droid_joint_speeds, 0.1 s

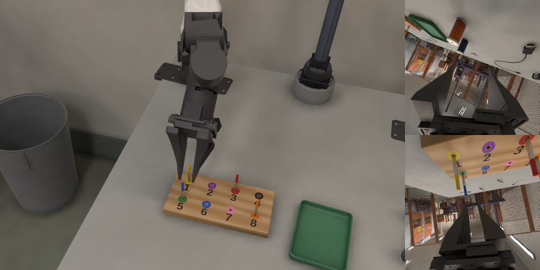R joints 25 -3 129 1 104 10, 442 -164 942, 80 9 -59, -12 99 -1, 22. L joints -33 -42 149 30 48 -20, 290 328 955, 79 -29 -54, 19 96 -22, 75. Camera 903 18 1539, -67 -23 -71, -35 94 3

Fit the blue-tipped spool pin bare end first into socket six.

[-0.04, 0.21, 0.21, -0.39, 0.07, 0.06, 0.71, 0.00, 0.00, 0.00, 0.00, 0.00, 0.00, 0.00]
